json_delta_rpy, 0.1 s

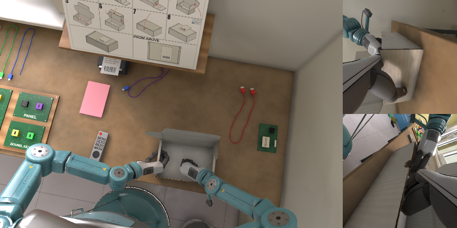R 377 -274 16, 37 -7 -92, 19 98 0, 0, tips 11 39 122, 22 45 121, 4 49 125. L 398 -140 34, 69 -12 -71, 6 99 -11, 6, tips 13 -37 123, 21 -58 124, 5 -57 124. Base. Camera 292 -204 1286, 22 3 -98, 14 -99 0

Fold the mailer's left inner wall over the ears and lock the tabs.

{"left": {"grip": 0.00, "thumb": {"thumb_x": 0.2, "thumb_y": 1.4, "thumb_z": 0.6}}}
